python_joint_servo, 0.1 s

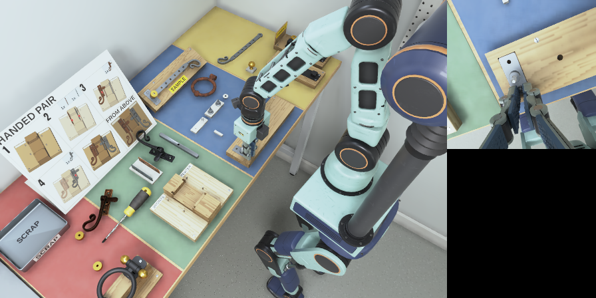R joints -7 9 13 141 -4 31 23, 308 97 42, -1 0 -100, 0 -100 0, 8. Torso joints 363. Base. Camera -68 633 1045, 37 -41 -83, -74 -67 -1
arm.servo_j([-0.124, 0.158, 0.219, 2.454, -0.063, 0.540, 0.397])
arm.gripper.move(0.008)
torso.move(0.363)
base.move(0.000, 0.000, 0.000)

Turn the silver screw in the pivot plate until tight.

arm.servo_j([-0.202, 0.166, 0.142, 2.449, -0.037, 0.534, 0.866])
arm.gripper.move(0.000)
